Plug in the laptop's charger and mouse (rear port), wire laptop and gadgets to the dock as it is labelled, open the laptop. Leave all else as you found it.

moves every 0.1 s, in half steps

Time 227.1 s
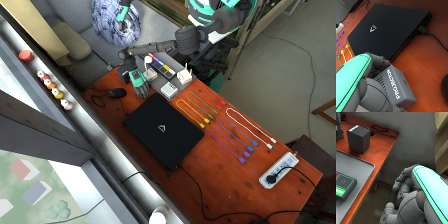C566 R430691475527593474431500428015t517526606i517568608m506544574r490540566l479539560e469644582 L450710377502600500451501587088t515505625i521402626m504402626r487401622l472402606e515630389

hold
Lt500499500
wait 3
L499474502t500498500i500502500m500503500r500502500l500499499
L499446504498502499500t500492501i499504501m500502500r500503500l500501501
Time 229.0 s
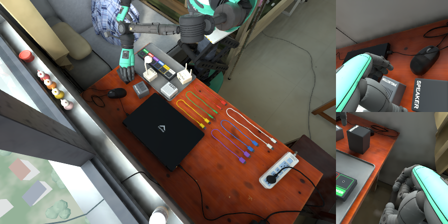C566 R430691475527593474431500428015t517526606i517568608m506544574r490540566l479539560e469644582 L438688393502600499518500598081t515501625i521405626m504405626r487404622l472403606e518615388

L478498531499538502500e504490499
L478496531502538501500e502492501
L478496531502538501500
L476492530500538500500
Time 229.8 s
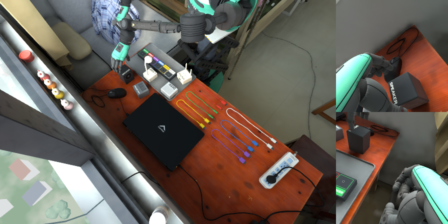C566 R430691475527593474431500428015t517526606i517568608m506544574r490540566l479539560e469644582 L428687405500600500566500575081t515501625i521405626m504405626r487404622l472403606e518614388

L496514507500508500500
hold
L500500500
hold
L500502500
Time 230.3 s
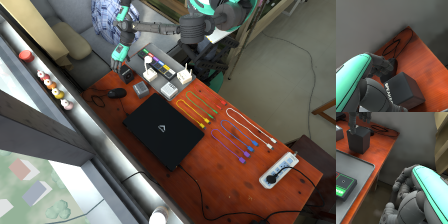C566 R430691475527593474431500428015t517526606i517568608m506544574r490540566l479539560e469644582 L427689406500600500569500572081t515501625i521405626m504405626r487404622l472403606e518615388

L497514501500502500500
L495528503
L497544503e489518507
L497552503e491532503
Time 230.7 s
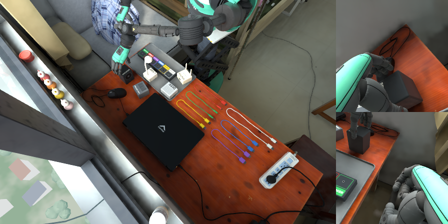C566 R430691475527593474431500428015t517526606i517568608m506544574r490540566l479539560e469644582 L426695406500600500570500572081t515501625i521405626m504405626r487404622l472403606e516618389

L497546501e494540498
L500534500
L503522499
L502516501
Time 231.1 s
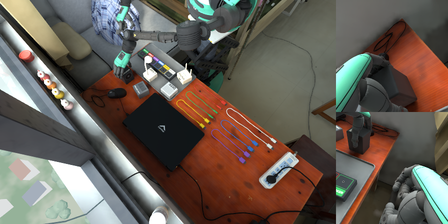C566 R430691475527593474431500428015t517526606i517568608m506544574r490540566l479539560e469644582 L426703406500600500570500572081t515501625i521405626m504405626r487404622l472403606e515624389

L500510500
L500508500
hold
Ll500502501
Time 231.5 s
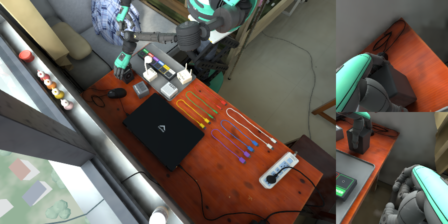C566 R430691475527593474431500428015t517526606i517568608m506544574r490540566l479539560e469644582 L426704406500600499570500572081t515501625i521405626m504405626r487404622l472402606e515625389

hold
hold
Li500501500m500501500
Lt500497500i500504500m500505500r500504500l500499500
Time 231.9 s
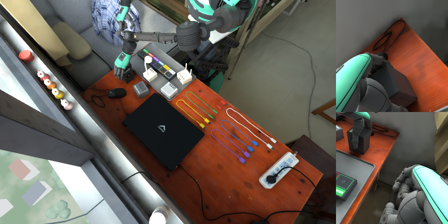C566 R430691475527593474431500428015t517526606i517568608m506544574r490540566l479539560e469644582 L426704406500600499570500572081t515501625i521405626m504405626r487404622l472404606e515625389

hold
Li500504500m500505500r500504500
Lt500497500i500504500m500505500r500504500
Li500504500m500505500r500504500
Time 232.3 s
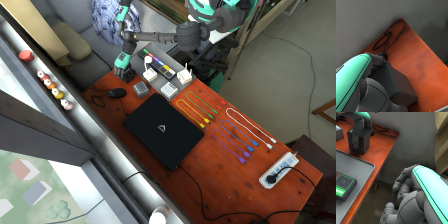C566 R430691475527593474431500428015t517526606i517568608m506544574r490540566l479539560e469644582 L426704406500600500570500572072t515498625i521410626m504411626r488409622l472404607e515625389

Lt500497500i500504500m500505500r500504500
Li500504500m500499500r500504500
Lt500497500i500504500r500504500
Li500499500r500504500
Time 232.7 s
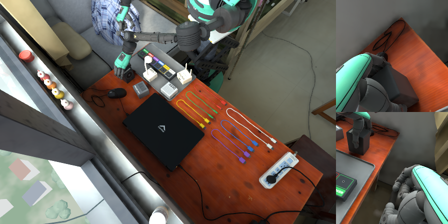C566 R430691475527593474431500428015t517526606i517568608m506544574r490540566l479539560e469644582 L426704406500600500570500572066t515495625i521414626m504413626r488414622l472404607e515625389

Lt500497500i500499500r500505500
Li500502500m500501500r500503500l500501500
Lt501473497i500515499m500508499r500503499l500502501
Lt503451487i499527496m500515497r500506499l500504501
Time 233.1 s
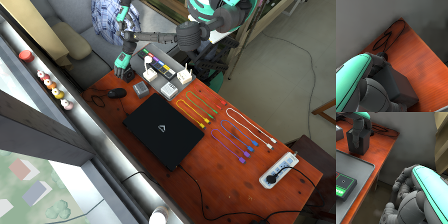C566 R430691475527593474431500428015t517526606i517568608m506544574r490540566l479539560e469644582 L426704406500600500570500572065t516493625i521414626m504413626r487417622l473406607e515625389

Lt505442479i499532493m500516496r500509499l500504502
Lt505444480i499533493m500515497l500506502
Lt505443477i500537491m501519496r501510499l500506502
Ll500504501
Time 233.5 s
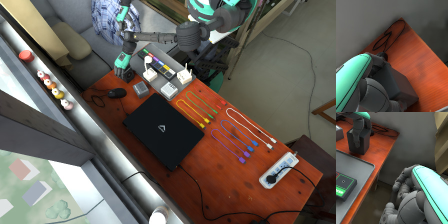C566 R430691475527593474431500428015t517526606i517568608m506544574r490540566l479539560e469644582 L426704406500600500570500572059t518489625i520415625m504416625r487417622l473412610e515625389

Lt503443476r501510499l500501500
hold
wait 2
Lt501443477l500502500
hold
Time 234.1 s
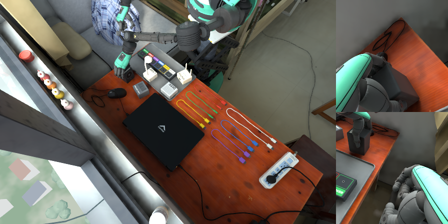C566 R430691475527593474431500428015t517526606i517568608m506544574r490540566l479539560e469644582 L426704406500600500570500572059t518489625i521415625m504416625r488417622l473414610e515625389

hold
hold
R505500497501502498500 Ll500502500
R511502491502506492500
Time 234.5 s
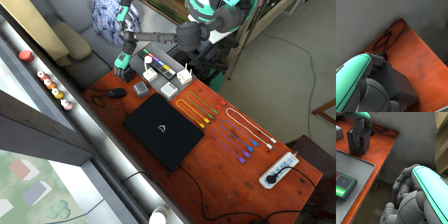C566 R430691474528592474430501428015t517526606i517568608m506544574r490540566l479539560e469644582 L426704406500600500570500572059t517489625i521415625m504416625r488417622l473416610e515625389

R519504481502510486500e490520486
R527504473503514482500e487524481
R532504464506518481500e481528473
R539502456508524480500e474532463
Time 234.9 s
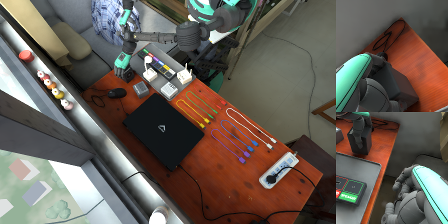C566 R435692469536590474425511435015t517526606i517568608m506544574r490540566l479539560e466649578 L426704406500600500570500572059t517490625i521415625m504416625r488417622l473416609e515625389

R541498448511528478500e467532452 Lt501443477l500501500
R543490442512532483500e462528442
R540484439512536487500e458520434
R540478439511538493500e456512428
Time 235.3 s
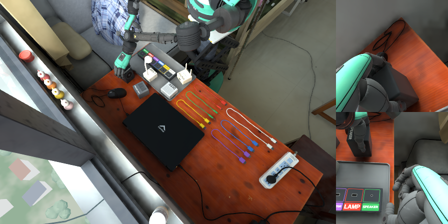C566 R445690456541587472413527459015t517526606i517568608m506544574r490540566l479539560e459655566 L426704406500600500570500572059t516490625i521415625m504416625r487417622l473417609e515625389

R535470440508542500500e455502423
R530464444504544508500e456492419
R524458451500544515500e460482420
R519456458497542518500e465474424
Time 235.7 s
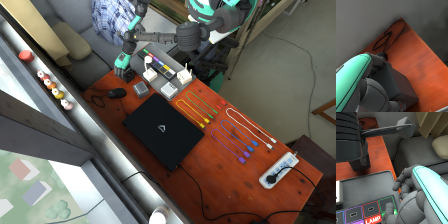C566 R451682444524590463403521488015t517526606i517568608m506544574r490540566l479539560e450654550 L426704406500600500570500572059t516490625i521415625m504416625r487417622l473416609e515625389

R515454465492538520500e471468430
R513456473490532520500e479468441
R510460480488528519500e484472451
R507468485489522515500e489476461
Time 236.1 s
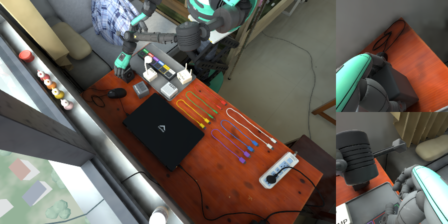C566 R452674439502588453401507510015t517526606i517568608m506544574r490540566l479539560e445647537 L426704406500600500570500572059t516490625i521415625m504416625r487417622l473416609e515625389

R505478491493514510500e493482475
R504488495496506505500
hold
hold
hold
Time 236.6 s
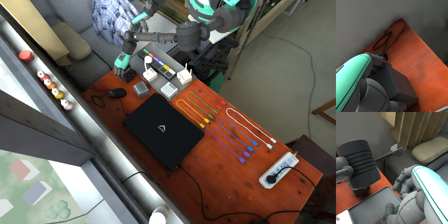C566 R452672438497587451401504514015t517526606i517568608m506544574r490540566l479539560e444645534 L426704406500600500570500572059t516490625i521416625m504416625r487417622l473416609e515625389

R501498498499502502500t500499500i500501500 L501472503500502500500
R503496497499504504500 L504440501500504500500
R506494495497506503500 L509408499500512500500
R508494496497506503500 L516392497500522500500e536442471
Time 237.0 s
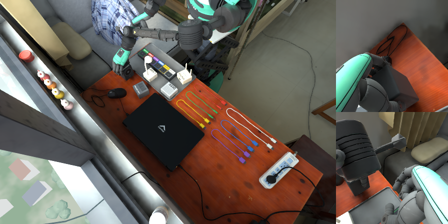C566 R452671437494586450401502516016t517526606i517569608m506544574r490540566l479539560e444645532 L427694407500600500573500569059t516490625i522416625m504416625r487417622l473416609e518620386

R506496494499504504500 L520390496500530500500
R506496494499504504500 L524400497500536500500
L526408496500540500500
R502500501499502502500 L526408498500540500500e549468471
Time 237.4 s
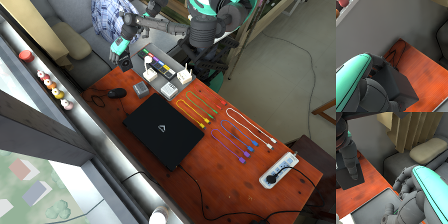C566 R453671436491586449402501519016t517526606i517569608m506544574r490540566l479539560e444646529 L431676406499600500585500552059t516490625i522416625m504416625r487417622l473416609e529611379

L526412498499540497500e547468477
L526418498499540497500
R500498500 L525434495500538500500
L525450495500538500500
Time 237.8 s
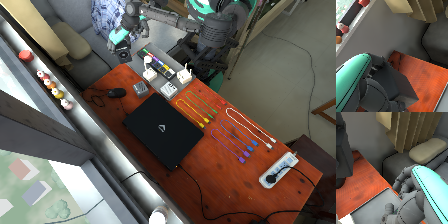C566 R453671436490586449402500520016t517526606i517569608m506544574r490540566l479539560e444646529 L436658405500600500597500525059t516490625i522416625m504416625r487417622l473416609e538606374

L525468495501540498500
L526478498501540498500
L524488497500540500500
L524492497500540500500
